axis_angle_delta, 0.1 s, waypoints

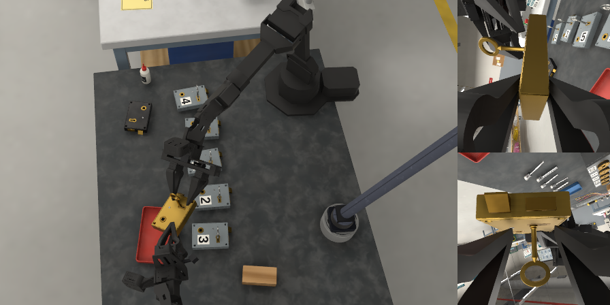R 428 -10 228, 32 82 -48, -84 48 26, 38. L 451 59 208, 1 -99 -16, -22 16 -96, 20. Camera 364 483 1400, -4 -46 -89, -100 6 2

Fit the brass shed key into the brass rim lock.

right position: -0.4 -1.2 1.0
left rotation: -0.98 -0.11 0.19 0.5; gripper: 1.0
